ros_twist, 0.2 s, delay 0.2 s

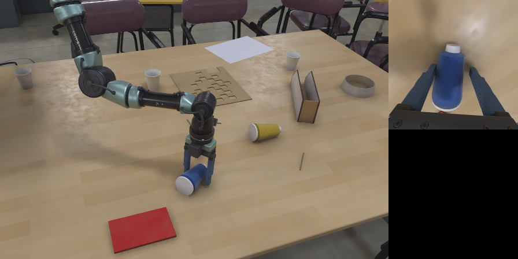R 343 -330 21, -6 -5 -100, 64 -77 0, 64. Camera 60 -1050 784, 28 75 -60, 94 -33 3

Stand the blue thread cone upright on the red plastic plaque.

twist: {linear: {x: 0.000, y: 0.005, z: -0.003}, angular: {x: -0.46, y: 0.51, z: -0.01}}
gripper: {position: 0.064}
